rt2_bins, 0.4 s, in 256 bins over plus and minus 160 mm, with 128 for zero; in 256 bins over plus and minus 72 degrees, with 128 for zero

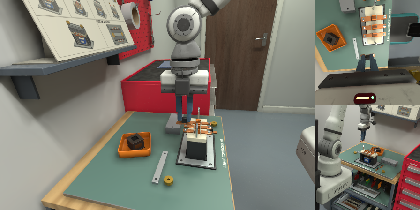R 501 57 983, 1 0 -100, -100 -5 -1, 13. Base. Camera 429 458 1199, 31 -86 -40, -95 -31 -7

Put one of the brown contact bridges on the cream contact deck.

0 109 89 111 128 128 128 254 128 128 128
